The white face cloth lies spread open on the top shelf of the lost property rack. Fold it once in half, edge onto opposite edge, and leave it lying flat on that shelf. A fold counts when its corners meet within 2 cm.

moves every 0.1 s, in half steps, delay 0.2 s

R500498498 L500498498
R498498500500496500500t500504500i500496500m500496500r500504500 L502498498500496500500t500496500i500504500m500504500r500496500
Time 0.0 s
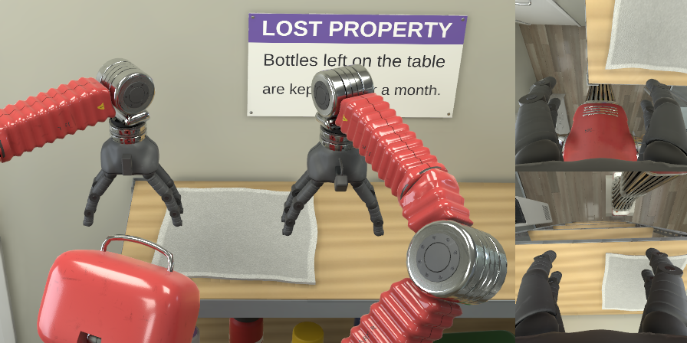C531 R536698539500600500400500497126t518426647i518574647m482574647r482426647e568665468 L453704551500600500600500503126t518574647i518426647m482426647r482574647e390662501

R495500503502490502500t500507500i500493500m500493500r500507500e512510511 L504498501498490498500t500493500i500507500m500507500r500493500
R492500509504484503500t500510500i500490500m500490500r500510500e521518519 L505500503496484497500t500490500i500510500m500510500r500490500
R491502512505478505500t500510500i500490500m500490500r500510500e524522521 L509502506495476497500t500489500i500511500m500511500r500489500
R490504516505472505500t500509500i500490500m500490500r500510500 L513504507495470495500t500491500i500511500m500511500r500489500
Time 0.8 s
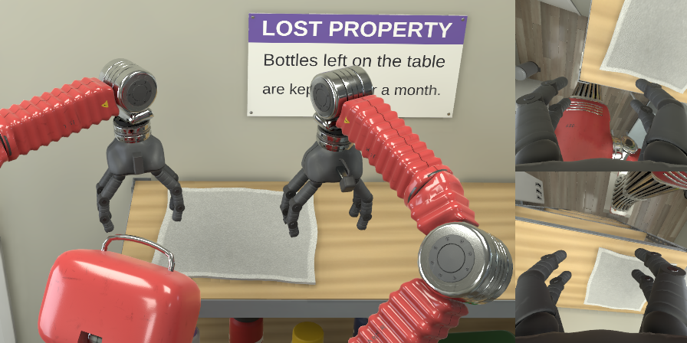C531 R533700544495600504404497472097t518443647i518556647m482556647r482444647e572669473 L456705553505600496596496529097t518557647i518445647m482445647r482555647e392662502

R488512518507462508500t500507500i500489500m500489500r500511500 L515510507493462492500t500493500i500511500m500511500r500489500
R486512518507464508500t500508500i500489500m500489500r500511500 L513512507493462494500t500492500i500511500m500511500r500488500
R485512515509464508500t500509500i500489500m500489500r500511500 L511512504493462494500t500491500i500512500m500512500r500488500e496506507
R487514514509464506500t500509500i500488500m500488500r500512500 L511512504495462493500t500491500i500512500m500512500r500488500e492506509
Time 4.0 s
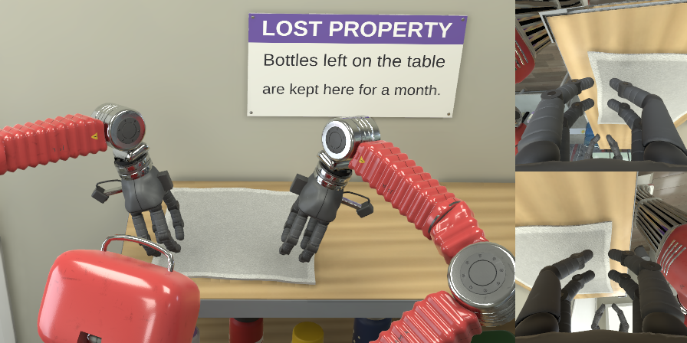C531 R522723556466594504489500401021t518481647i518518647m482518647r482482647e586688488 L466723558532595498507500600022t518519647i518482647m482481647r482518647e385665505

R498534500 L500534500500498500500
R500538500 L502536502
R500536500 L500536500
R498530500 L500530498
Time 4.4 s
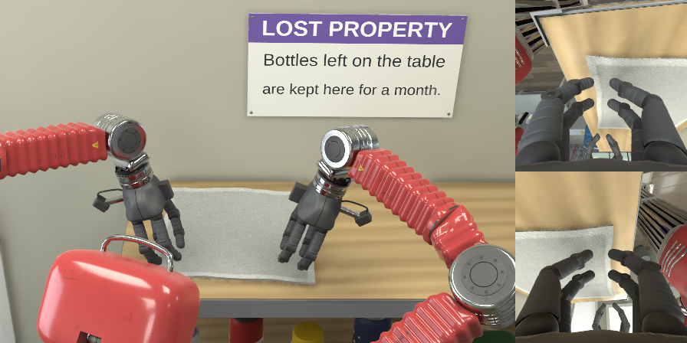C531 R522729557466594503488499401021t518481647i518518647m482518647r482482647e587690488 L466729558532595498507500600022t518519647i518482647m482481647r482518647e385666506

R498520498 L500520498
R499512496 L500510498
R500506498 L500504498
R500504498i500501500 L500504498
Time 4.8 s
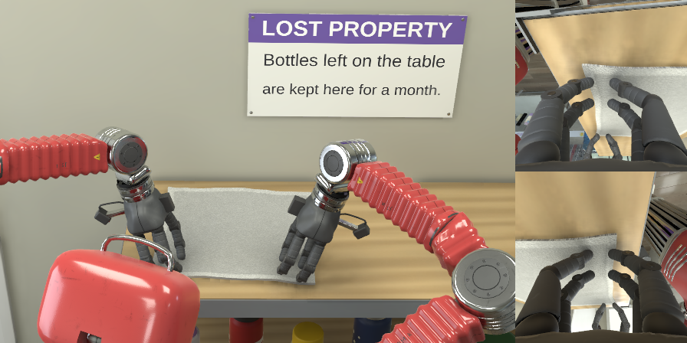C531 R522735557465594503488499401021t518481647i518518647m482518647r482482647e588692488 L466735558532595498507500600022t518519647i518482647m482481647r482518647e385667508

Li500499500
hold
R502502500500500500500i500502501
hold
Rt500501500i500500501m500498500r500502500 Lt500498500i500501500m500502500r500498500
R502504502t500504500i500496500m500495500r500505500 L502502502t500495500i500504500m500505500r500495500
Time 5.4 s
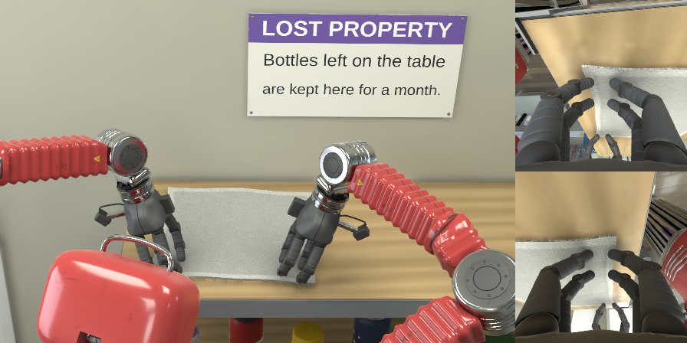C531 R522735557466594504488500401021t518482646i518518646m482518647r482482647e588692488 L466735558532595498506500600021t518519646i518482646m482481647r482518647e385667508

R501504506 L501502506
R502504509t500504500i500496500m500495500r500505500 L502504509t500496500m500505500r500495500
R502502511t500504501i500496501m500494500r500506500 L502504511t500496500i500504501m500505500r500495500
R502502511t500504501 L502504511t500496501m500505500r500495500
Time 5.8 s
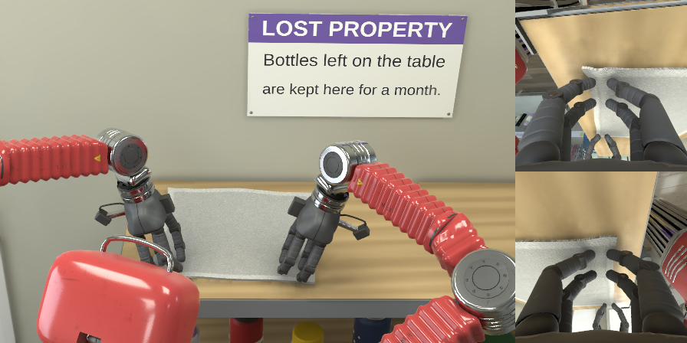C531 R522735558466594504488500401014t518485646i518515646m482514647r482486647e588692489 L466735559532595498506500600014t518515646i518485646m482485647r482514647e385667508

R500504508t500504501i500496501m500494500r500506500 L500504508t500497501i500504501m500506500r500494500
R501504506t500505500i500495500m500494500r500506500 L501504506t500496500i500505500m500506500r500494500
Rt500505500i500497500m500494500r500506500 Lt500495500i500501500m500506500r500494500
Rt501506500i500500499m500494500r500506500 Lt500494500m500506500r500494500
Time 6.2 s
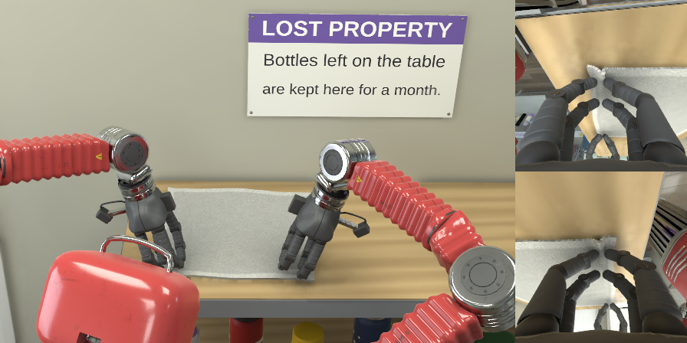C531 R522735559466594504488500401007t518490647i518513647m482509647r482491647e587692490 L467735560532595498506500600008t518510647i518487647m482491647r482509647e386668510

Rt501506499m500493499r500507499 Lm500507499r500493499
Rt501508496i500488496m500487494r500513494 Lt500491496i500514495m500513494r500487494
Rt501519489i500470485m500470481r500530481 Lt500479488i500533484m500531481r500469481
Rt501529480i500456471m500457466r500543466 Lt500470479i500546469m500544465r500457465
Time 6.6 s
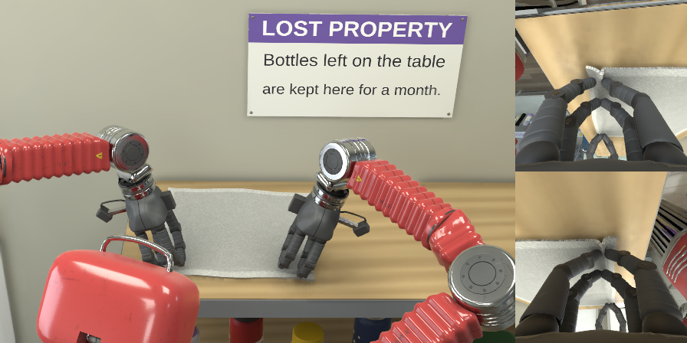C531 R522735560466594504488500401003t518495647i518513647m482506649r482494649e587692490 L467735561532595498506500600007t518507648i518485647m482494648r482506648e386668510

Rt501532477i500454467m500455462r500545462 Lt500469478i500545467m500545462r500455462
hold
R502500502m500456463r500544463 L500502502m500544463r500456463
R501490504502500502500 L499490504502502498500
R502474509505500505500 L500474510505502495500
R503452517511500508500 L500452518506502493500
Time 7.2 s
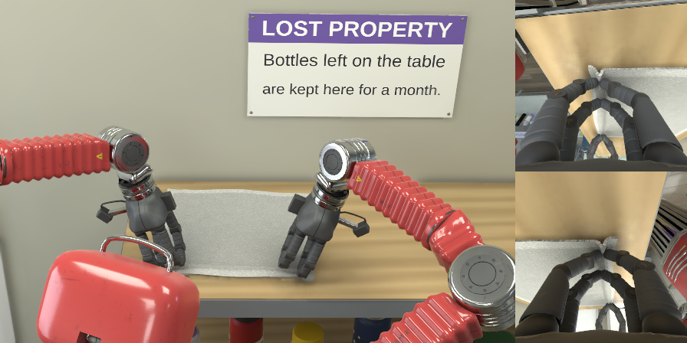C531 R522735560466594504488500401000t518495646i518511646m482504647r482496647e587692490 L467735561532595498506500600000t518504646i518489646m482496647r482505647e386668510

R501438523512500509500 L499440522508502491500
R501444525512500509500 L501444525508502491500
R502458521509502508500 L502458521506500493500
R501478515 L501478515
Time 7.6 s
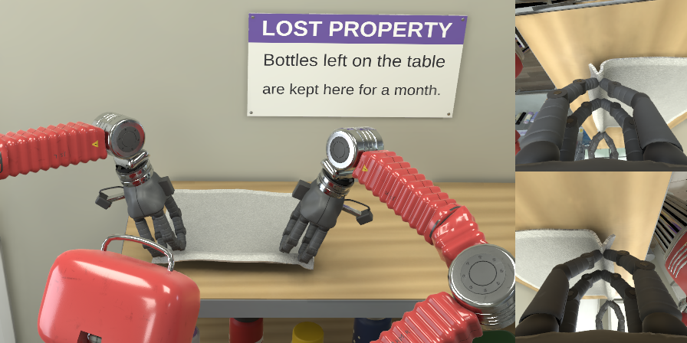C531 R522727563461592509488505401000t518495646i518511646m482504647r482496647e587690489 L467727564535594501508496600000t518504646i518489646m482496647r482505647e384668509

R501490506502500500500 L501492504502500498500
hold
R499496496502500500500
hold
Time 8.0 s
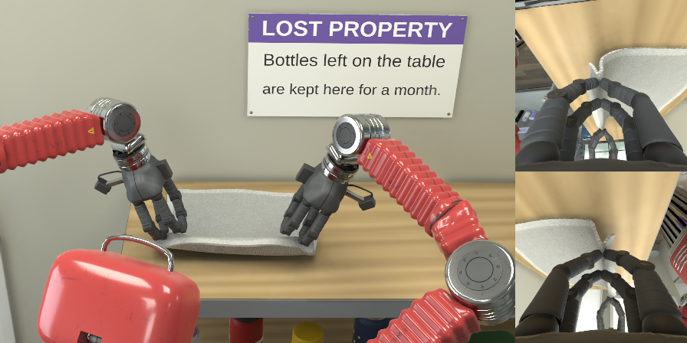C531 R523722567458590513488508401000t518495646i518511646m482504647r482496647e585689490 L467722568538592503508493599000t518504646i518489646m482496647r482505647e384669510

hold
hold
hold
R498500498 L498498500
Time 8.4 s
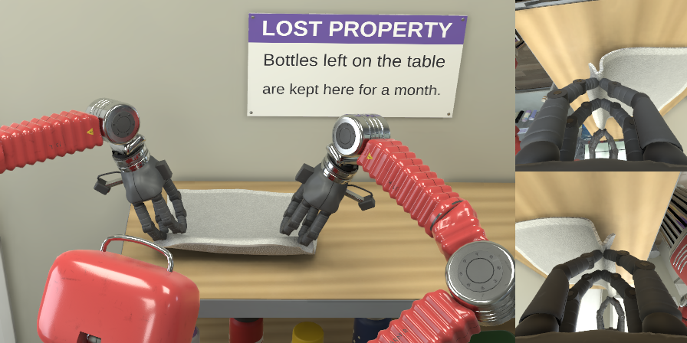C531 R522722567458590513488509401000t518495646i518511646m482504647r482496647e586689489 L467722567539592504508493599000t518504646i518489646m482496647r482505647e384668510

R498500498
hold
hold
R500484510504500503500 L500484510502500498500
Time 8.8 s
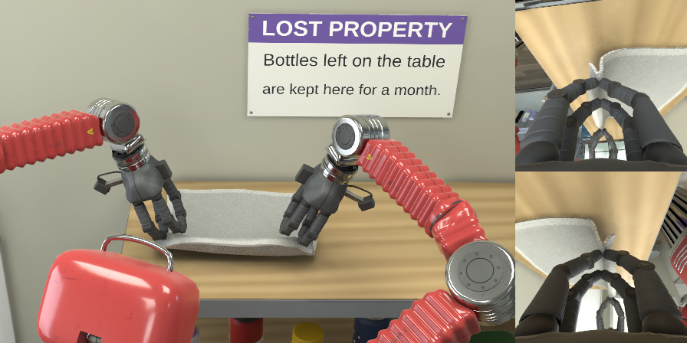C531 R522722567458590513488509401000t518495646i518511646m482504647r482496647e586689489 L467722568539592504508493599000t518504646i518489646m482496647r482505647e384669510

R501470525507500506500 L501470527505500495500
R503460546511500508500 L501460545508500491500
R503458562514502509500e484498527 L502460560510500490500
R503464574514502511500 L503466572510500490500
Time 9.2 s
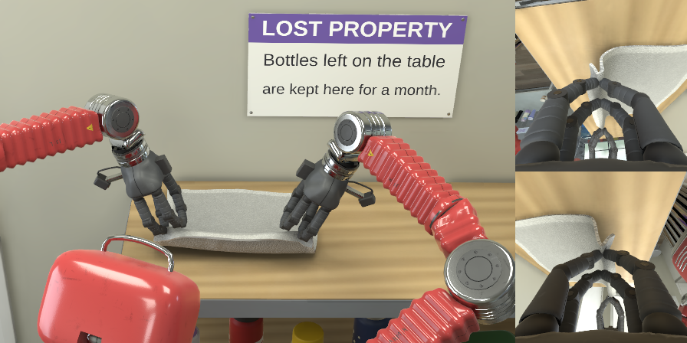C531 R522719569457589515487511401000t518495646i518511646m482504647r482496647e585689490 L467719570540592505508491599000t518504646i518489646m482496647r482505647e384669510

R504478577514502511500 L504478578510500492500
R505492581514500511500 L503492582512500492500e529530535
R508508579514500509500 L502508580512502492500e527534534
R507522575511502506500 L501522574511502494500
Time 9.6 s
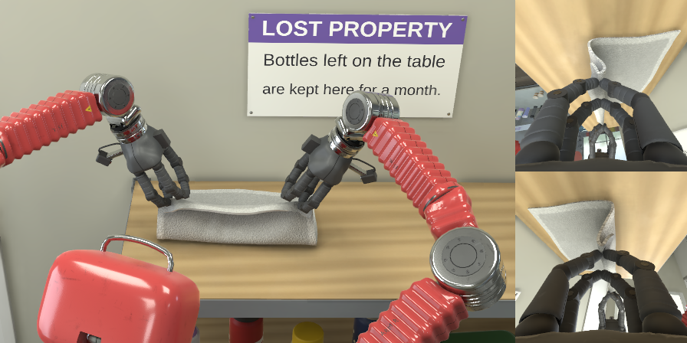C531 R523713584451584523485519403000t518495646i518511646m482504647r482496647e581688497 L468713585546588511507484598000t518504646i518489646m482496647r482505647e388674516

R506534571511502506500 L502534570511500494500t500470479
R504546566509500506500 L501546564511500496500
R504554558509500506500 L500554557509500496500
R505552544 L501552543509500498500
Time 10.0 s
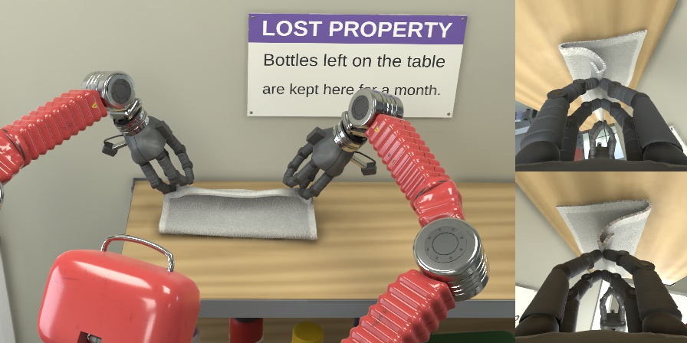C531 R524717600446579530484526405000t518495646i518511646m482504647r482496647e577691506 L468717601550585517507476597000t518504646i518489646m482496647r482505647e394681524

R504546529505502503500 L500546529
R503534517 L499534514506500501500
R501522506 L499524506
R502510502502500500500 L500510502
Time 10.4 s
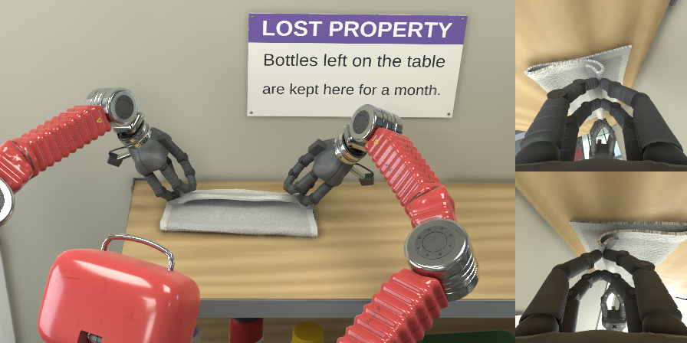C531 R525728611444576533483529406000t518495646i518511646m482504647r482496647e576697512 L468728611551583521507471596000t518504646i518489646m482496647r482505647e395689529

hold
hold
L500498498
hold
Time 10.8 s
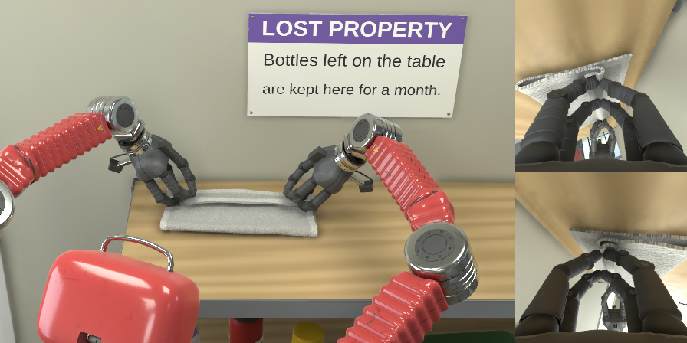C531 R525731612443575534483530406000t518495646i518511646m482504647r482496647e576698513 L468732613551583523507470595000t518504646i518489646m482496647r482505647e395690530

hold
R499496496
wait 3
R500496498t500528481i500459472m500460468r500540468 Lt500474482i500541472m500540468r500460468
R500494500t500511492i500478488m500480486r500520486 L500496500t500490493i500522488m500520486r500480486
R500492500t500490499i500502499m500508498r500492498 L500494502t500511499i500498498m500492497r500508497
R500490502t500483500i500512501m500518500r500482500 L502492502t500518501i500488501m500482500r500518500
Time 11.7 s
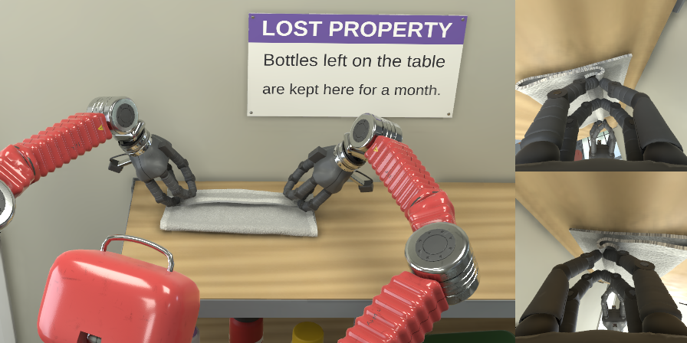C531 R525731612443575534483530406000t518494647i518511646m482505647r482495647e576698512 L468732613551583523507470595000t518504646i518489646m482496647r482505647e395690530

R501486504t500483501i500516502 L502486502t500519501i500485501
R499480504i500514502e492502511 L501478504t500512501
R500468502t500497500i500506500 L498466502t500504501i500494501
R500456498i500501500 L496454499t500499500i500499500
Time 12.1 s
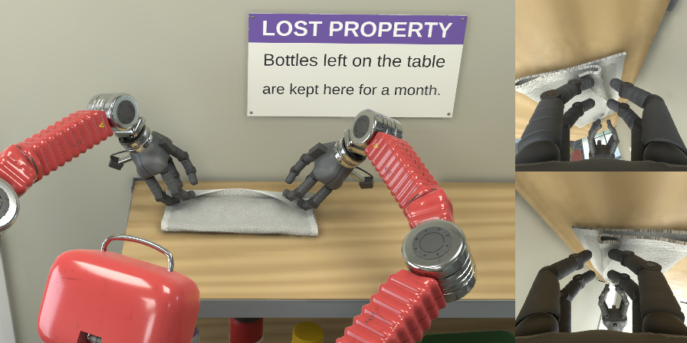C531 R525729613443575534483530406027t518478647i518521647m482519647r482481647e575698513 L468730614551583523507470595027t518523646i518480646m482481646r482519646e396691530

R501436486 L494436489
R499428473i500499500 L491430476
R498428459 L486428460
R497436446 L482436449
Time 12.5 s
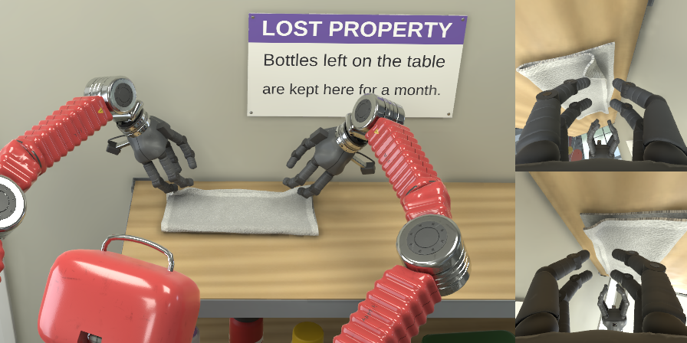C531 R525720613443575534483530406031t518476646i518524647m482522647r482478647e573696514 L468720613551583523507470595031t518523647i518476646m482478647r482522647e399690530

R497448436 L478446440e450446457
R498458432 L476458438e444448454
R498470442 L479470446e451462459
R499480457 L486482460
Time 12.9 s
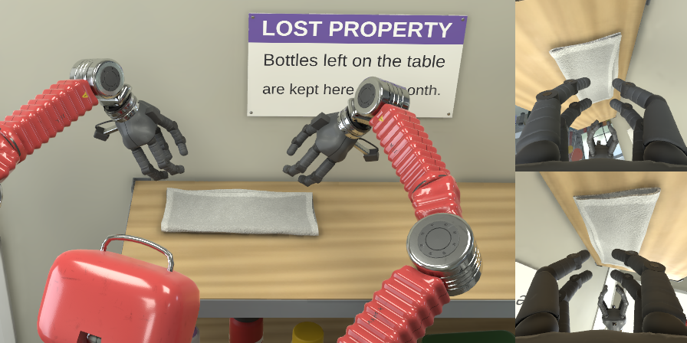C531 R525708602443575535483530406031t518476646i518523647m482522647r482478647e575690507 L464709603551583523507469595031t518523646i518477646m482478647r482522647e393681523

R499490477 L492490480
hold
L500498500
hold
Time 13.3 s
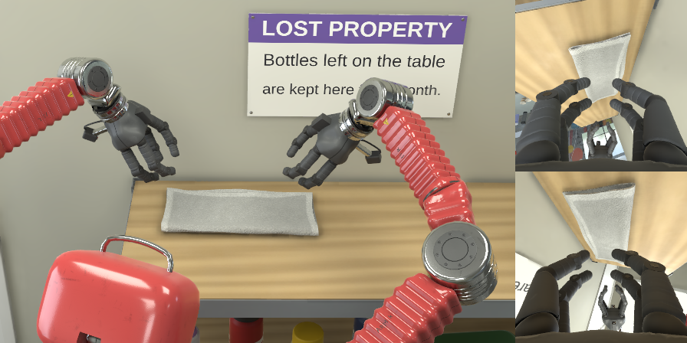C531 R524705594444575535483530406031t518477646i518523647m482522647r482478647e579689500 L461706596551583523507469595031t518523646i518477646m482478647r482522647e386675517

hold
hold
hold
hold
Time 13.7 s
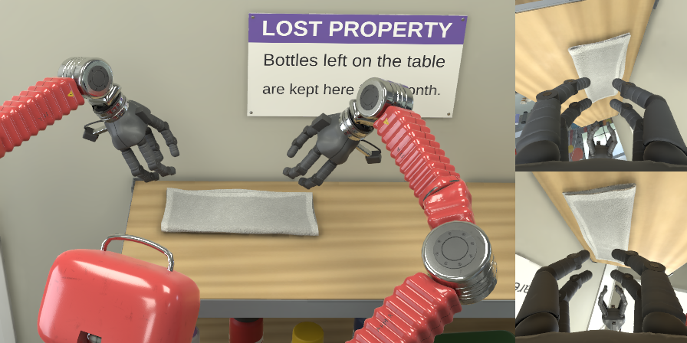C531 R524705595443575534483530406031t518477646i518523647m482522647r482478647e579689500 L461706597551583523507470595031t518523646i518477646m482478647r482522647e386675517

hold
L500498498
hold
hold
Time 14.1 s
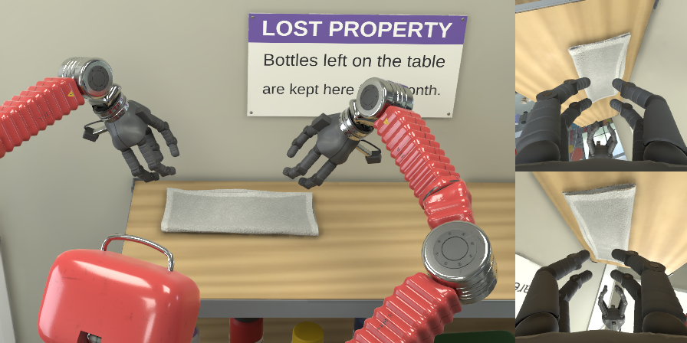C531 R524705595443575534483530406031t518477646i518523647m482522647r482478647e579689500 L461706597551583523507470595031t518523646i518477646m482478647r482522647e386675517

hold
hold
hold
hold
hold
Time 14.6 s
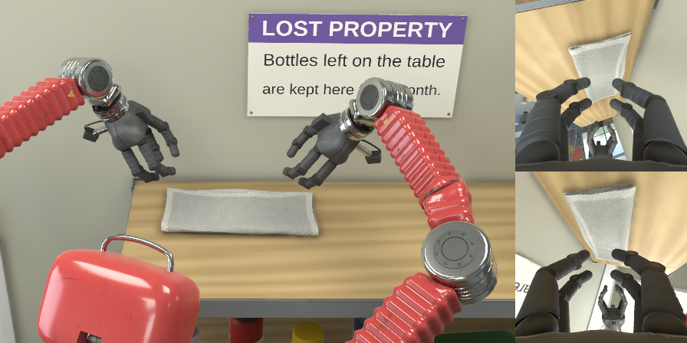C531 R524705595443575534483530406031t518477646i518523647m482522647r482478647e579689500 L461706597551583523507470595031t518523646i518477646m482478647r482522647e386675517

hold
hold
hold
hold
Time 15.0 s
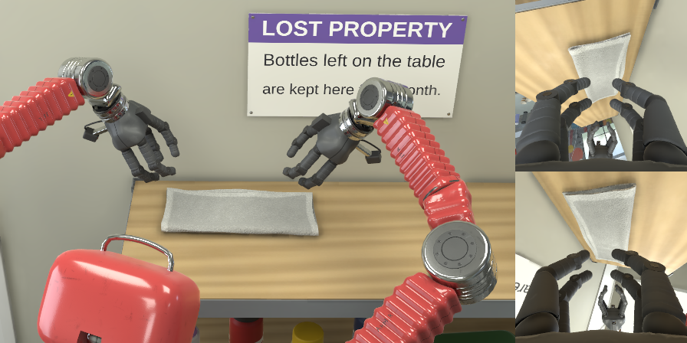C531 R524705595443575534483530406031t518477646i518523647m482522647r482478647e579689500 L461706597551583523507470595031t518523646i518477646m482478647r482522647e386675517

done
